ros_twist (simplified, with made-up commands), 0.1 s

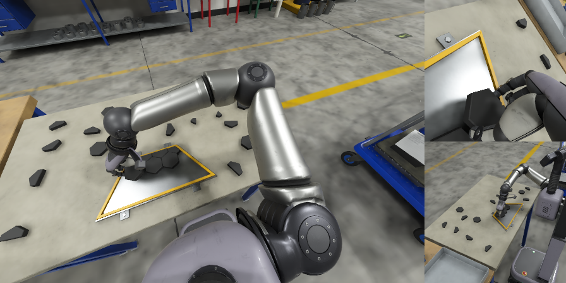R 355 155 40, 0 -15 -99, -1 99 -15, 34, tips 13 8 104, 12 70 105, 5 38 52, -8 36 47. Base. Head -21 58. Camera 115 -25 470, 50 -19 -85, -36 -93 0

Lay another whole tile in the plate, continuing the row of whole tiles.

twist: {linear: {x: 0.032, y: -0.014, z: -0.018}, angular: {x: 0.00, y: 0.00, z: 0.00}}
gripper: {position: 0.019}
thumb: {thumb_x: 0.000, thumb_y: 0.000, thumb_z: 0.000}
index: {index_x: 0.000, index_y: 0.000, index_z: 0.000}
middle: {middle_x: 0.000, middle_y: 0.000, middle_z: 0.000}
ring: {ring_x: 0.000, ring_y: 0.000, ring_z: 0.000}
cmd_vel: {linear: {x: 0.000, y: 0.000}, angular: {z: 0.00}}
head: {pan: 0.00, tilt: 0.00}
